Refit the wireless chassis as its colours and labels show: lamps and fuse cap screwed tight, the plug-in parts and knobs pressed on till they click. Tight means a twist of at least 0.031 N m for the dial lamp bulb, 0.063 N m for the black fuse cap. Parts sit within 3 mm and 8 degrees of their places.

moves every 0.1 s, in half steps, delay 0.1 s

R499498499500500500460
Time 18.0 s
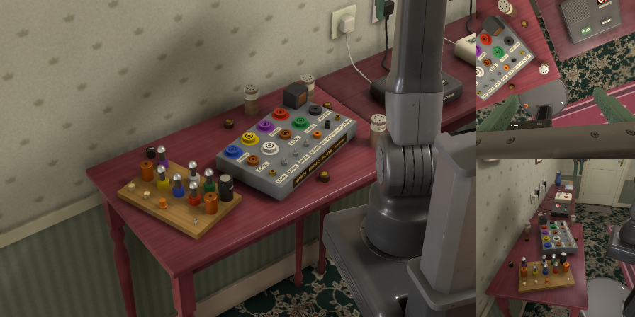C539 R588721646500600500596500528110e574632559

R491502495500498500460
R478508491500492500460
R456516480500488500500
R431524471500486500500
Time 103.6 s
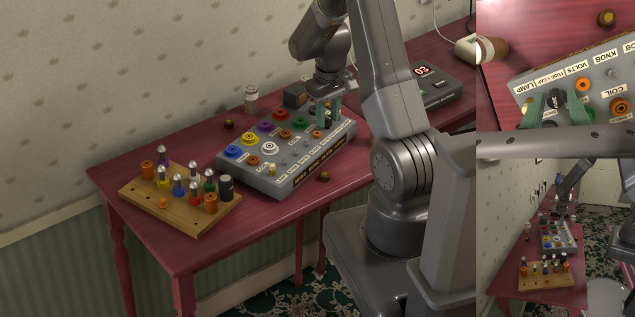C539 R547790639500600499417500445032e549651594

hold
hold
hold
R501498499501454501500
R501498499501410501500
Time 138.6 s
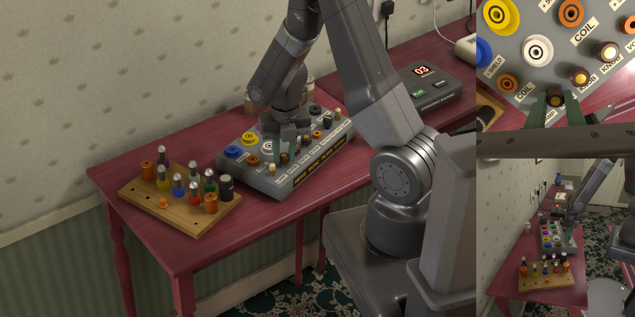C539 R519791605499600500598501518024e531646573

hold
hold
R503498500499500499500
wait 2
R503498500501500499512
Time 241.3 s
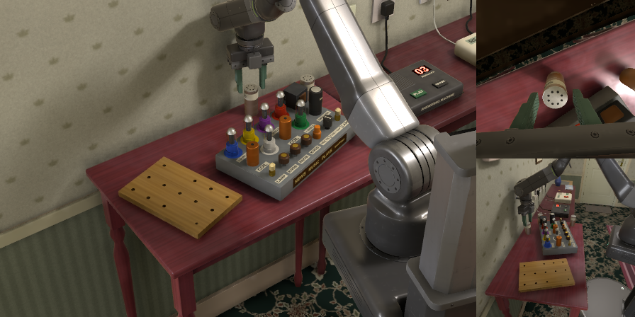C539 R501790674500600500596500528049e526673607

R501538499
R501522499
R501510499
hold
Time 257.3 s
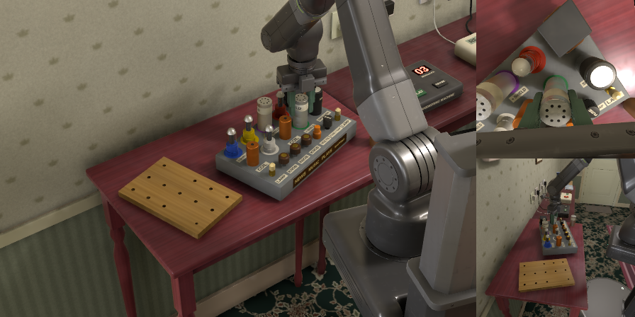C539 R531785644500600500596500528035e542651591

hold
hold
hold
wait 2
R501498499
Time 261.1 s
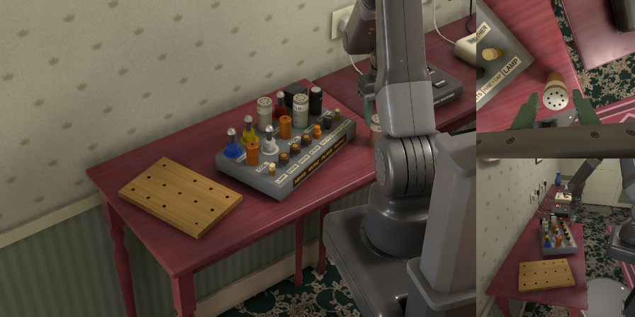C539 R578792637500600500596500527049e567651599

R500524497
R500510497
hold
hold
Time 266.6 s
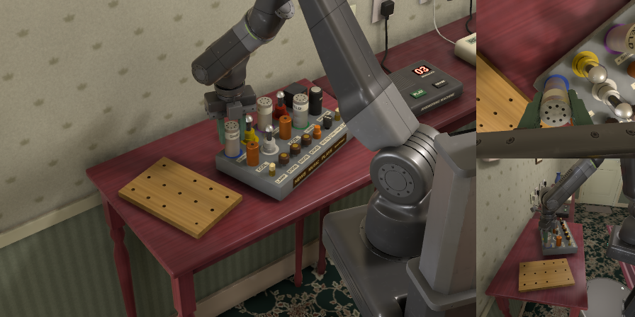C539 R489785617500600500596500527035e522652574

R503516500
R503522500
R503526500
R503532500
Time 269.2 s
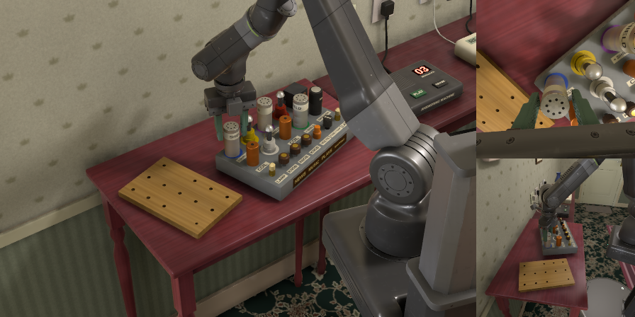C539 R489778618500600500596500527046e525648571

R504410496
R507410490
R508418480
R509432473
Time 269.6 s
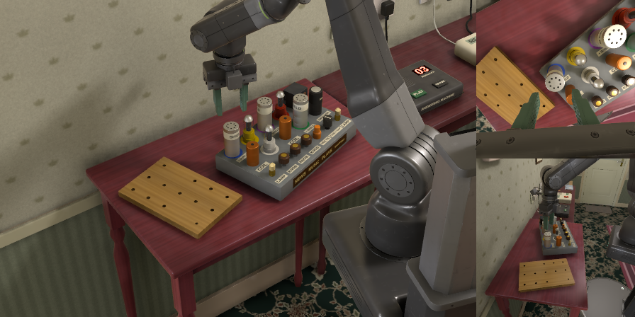C539 R490759615500600500596500527046e536640562

R509452476
R508472483
R505488491
R503496497
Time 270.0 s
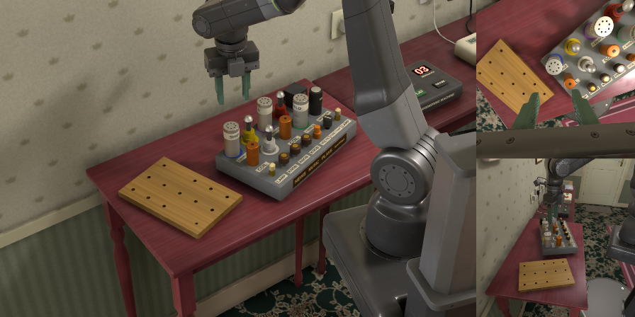C539 R491752611500600500596500527046e541637557

hold
hold
hold
hold
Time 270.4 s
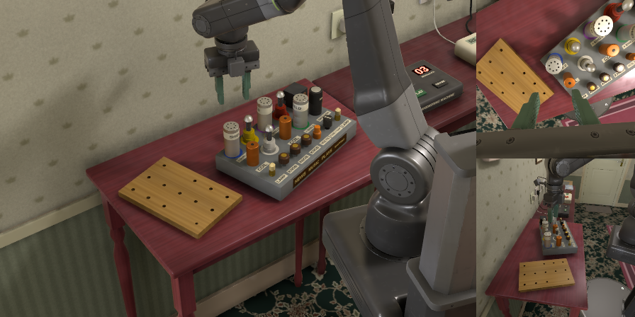C539 R491752612500600500596500527046e541637557

hold
hold
hold
hold
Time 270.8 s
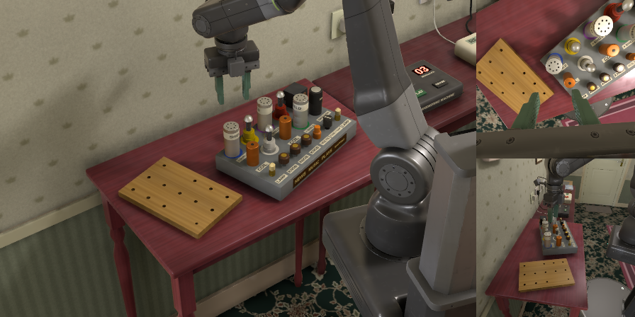C539 R491752612500600500596500527046e541637557

done
